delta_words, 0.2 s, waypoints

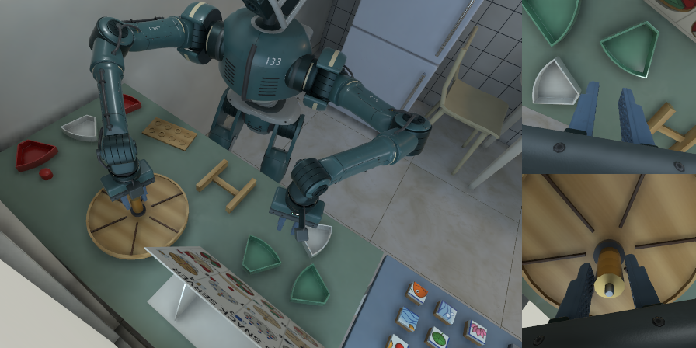R -228 763 449, -1 100 0, 79 0 62, 35. L 164 690 361, -1 100 0, -96 -1 29, 24. Base. Camera 870, 11 79 60, 99 -14 0

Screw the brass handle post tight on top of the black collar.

R right 2 ccw 43 open 1 L right 0 tipaway 1 B500500500
